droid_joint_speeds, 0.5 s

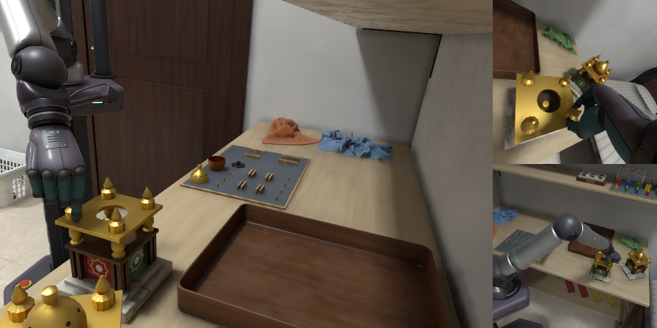R joints 25 50 26 83 -45 16 26, 693 -59 169, 0 0 -100, 100 -1 0, 10, tips 15 30 124, 15 63 126, 6 45 62, -10 43 56, -22 42 51. Torso joints 735. Camera 1263 -113 472, -77 52 -37, 53 84 8

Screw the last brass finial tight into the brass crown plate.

[0.00, 0.00, 0.00, 0.00, 0.00, 0.00, 0.00, 0.90, -0.031, -0.016, 0.005, 0.026, 0.016, 0.004, 0.000, -0.002, 0.007, 0.001, -0.002, 0.007, 0.002, -0.002, 0.006, 0.000]
